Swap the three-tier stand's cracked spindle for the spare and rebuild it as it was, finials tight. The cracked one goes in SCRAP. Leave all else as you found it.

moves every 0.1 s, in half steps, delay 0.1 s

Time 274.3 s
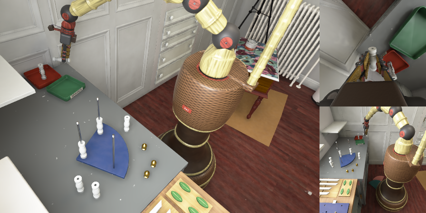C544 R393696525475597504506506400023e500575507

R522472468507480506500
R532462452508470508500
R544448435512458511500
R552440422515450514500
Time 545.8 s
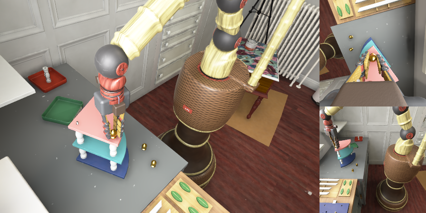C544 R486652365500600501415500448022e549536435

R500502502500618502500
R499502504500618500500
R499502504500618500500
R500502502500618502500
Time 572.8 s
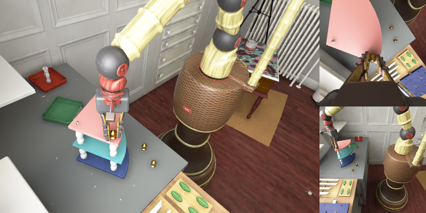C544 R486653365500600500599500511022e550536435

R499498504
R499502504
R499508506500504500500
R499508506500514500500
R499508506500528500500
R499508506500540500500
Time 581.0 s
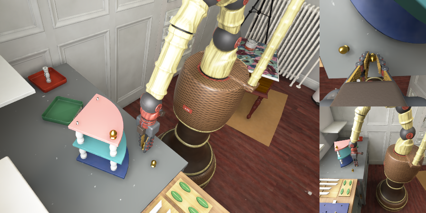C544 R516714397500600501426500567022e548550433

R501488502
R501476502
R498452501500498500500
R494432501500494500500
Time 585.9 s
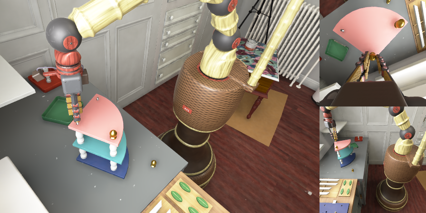C544 R453646376497600499539500408023e535543439

hold
hold
hold
hold
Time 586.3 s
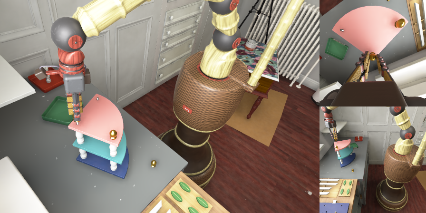C544 R453646376495600497539500408023e536541440

hold
hold
hold
R504502501
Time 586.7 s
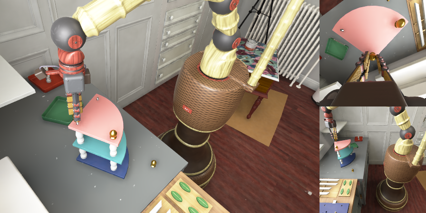C544 R453645376495600497539500408023e536541440

R504508501
R503510503
R501510502
R501508502
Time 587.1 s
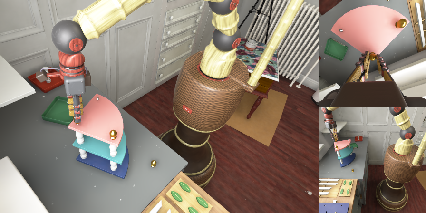C544 R454648376495600498539500408023e536542440

R501510502
R501508502
R501506502
hold
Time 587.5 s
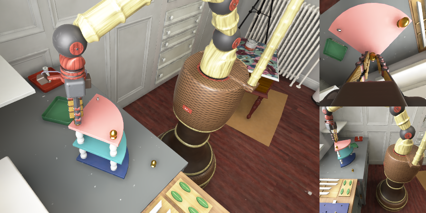C544 R454650376495600497539500408023e536543440

hold
hold
R504500501500516500500
R504500501500536498500
R503500503497566497500
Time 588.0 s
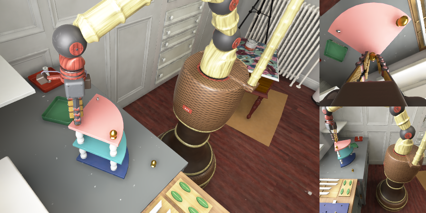C544 R454650376494600498533500405023e536543439

R503502503495590497500
R505502503495608497500
R503502503493614496500
R503502503493618496500
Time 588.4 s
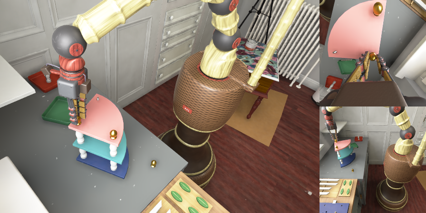C544 R454650376494600499472498404023e535543439

R503502503490618498500
R503502503492618498500
R503502503492618498500
R504502501492618498500
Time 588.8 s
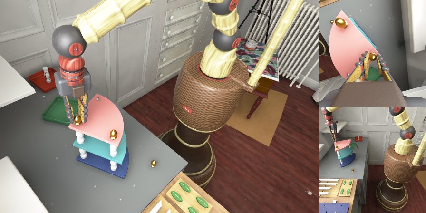C544 R454650376495600499411495454023e535543439

R504502501492618498500
R504502501492618498500
R504502501493618496500
R506502501493618496500
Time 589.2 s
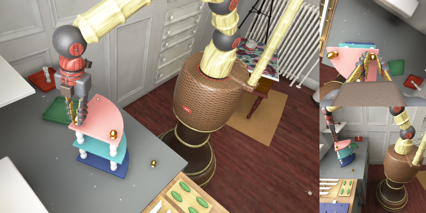C544 R453650376494600498406495533023e536543439

R506502501493618496500
R506502501493618496500
R506502501491618494500
R506502501491618494500
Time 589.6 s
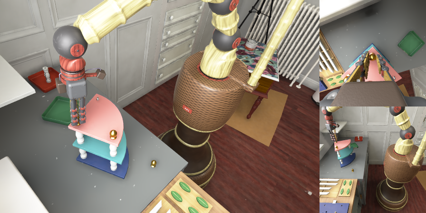C544 R453650376494600499458498591023e536543439

R506502501491618496500
R506502501493618496500
R506500501490616498500
R504502501490618498500
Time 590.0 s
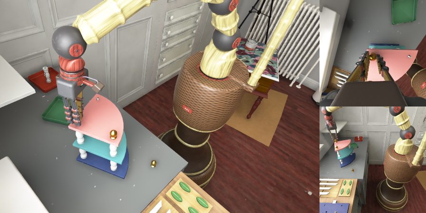C544 R453650376494600499527502596023e535543439

R504502501490618498500
R502502500490618498500
R504502501492618498500
R504502501492618498500
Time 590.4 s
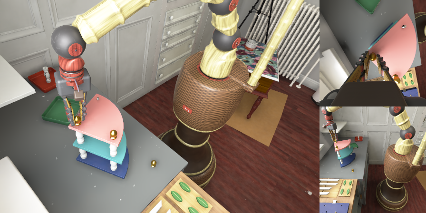C544 R453650376495600498592505539023e535544439

R504500501494616499500
R504500501494608499500
R504500501494594499500
R503500503494570499500
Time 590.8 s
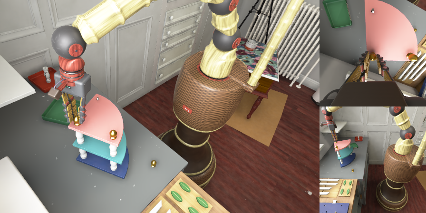C544 R453650376495600499593504464023e535544439

R503500503496544499500
R503500503499522498500
hold
hold
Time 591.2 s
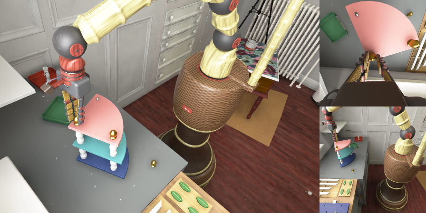C544 R453650376494600498580503440023e536543439

R505500503500500500511
hold
hold
hold
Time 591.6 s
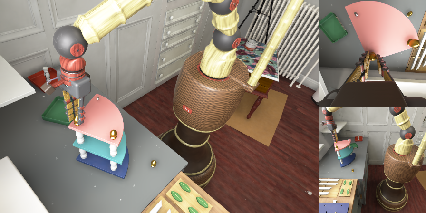C544 R454651376494600498580504440024e536543439

R502498500
hold
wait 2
R501496502500498500500
R501496502500486500500
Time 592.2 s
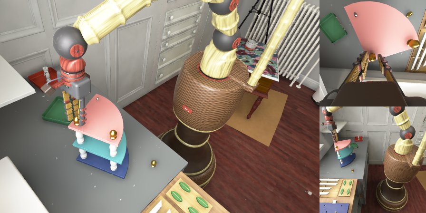C544 R454651376495600498580503440034e536543439

R501498502500468500500
R501496502502438500500
R501496502505410503500
R502496500505394503500
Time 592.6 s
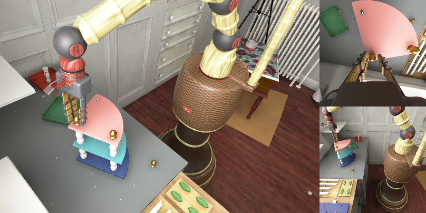C544 R454651376495600498591504459034e535543439

R504496501505388503500
R501496502506386501500
R501496502505384503500
R501496502505384503500
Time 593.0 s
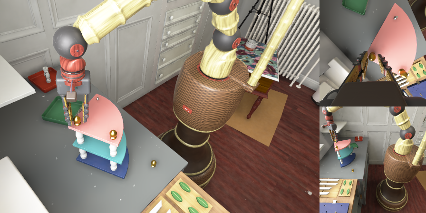C544 R454651376495600498594506533034e536543439

R501496502505386503500
R501496502505386503500
R502496500505386503500
R502496500507384504500
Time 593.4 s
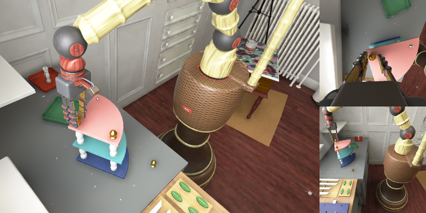C544 R454651376495600498543504590034e536543439

R502496500507384504500
R501496502506386501500
R500496502506386501500
R500496502505386503500
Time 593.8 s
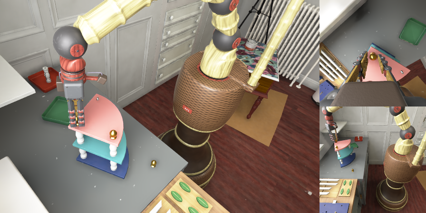C544 R454651376495600498465500594034e536543439

R501496502505384503500
R503494503505386503500
R501496502505386503500
R502496500505386503500
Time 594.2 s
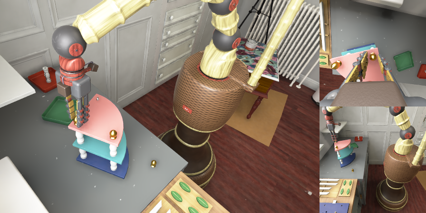C544 R454651376495600498409496541034e535543439

R502496500505384503500
R502496500505384503500
R501496502505386503500
R501496502505396503500
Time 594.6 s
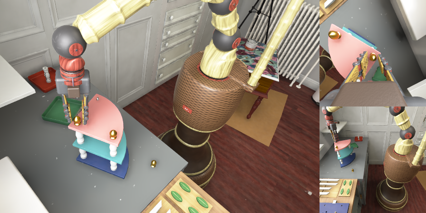C544 R454650376495600498407495463034e535543439

R501496502505410503500
R501496502503434503500
R501496502502458500500
R501496502500480500500
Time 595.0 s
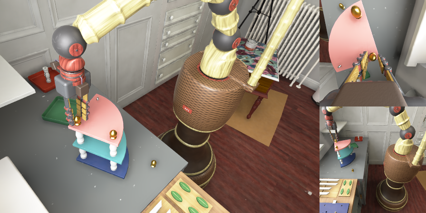C544 R454650376495600498446496416034e535543439

hold
hold
hold
R500504502500500500466
R498512501
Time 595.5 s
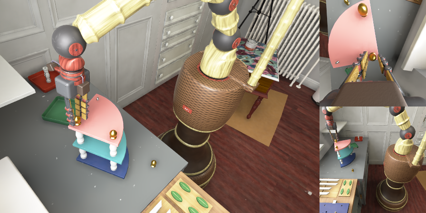C544 R453650376495600498454496411034e535543439

R498512501
hold
hold
R503496503500504502500
